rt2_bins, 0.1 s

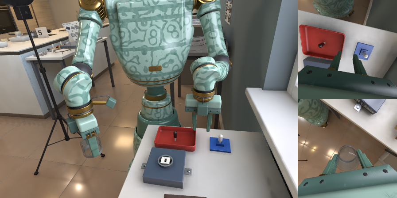R 519 -231 110, 0 1 -100, 88 48 1, 57. L 434 134 77, -1 0 -100, 30 95 -1, 36. Base. Camera 979 -44 490, -89 0 -46, 5 100 -9

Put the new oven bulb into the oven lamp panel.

0 128 128 128 128 128 128 140 133 142 128 127 128 126 172 128 128 128
